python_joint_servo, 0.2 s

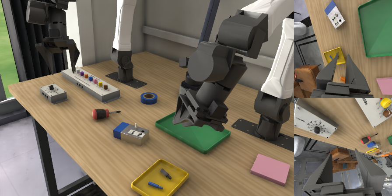R joints -17 -8 116 57 56 -58, 339 -320 114, 37 46 -80, -73 68 6, 68. L joints 11 -9 121 50 74 70, 323 161 109, 24 -32 -91, -78 49 -38, 26. Camera 783 451 445, -67 -58 -46, -66 75 2
right.servo_j([-0.300, -0.145, 2.026, 0.999, 0.984, -1.020])
right.gripper.move(0.068)
left.servo_j([0.194, -0.160, 2.116, 0.865, 1.298, 1.224])
left.gripper.move(0.026)

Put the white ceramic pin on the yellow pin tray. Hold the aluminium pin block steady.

right.servo_j([-0.149, -0.145, 2.028, 0.982, 0.996, -1.050])
left.servo_j([0.215, -0.085, 2.070, 0.884, 1.236, 1.288])
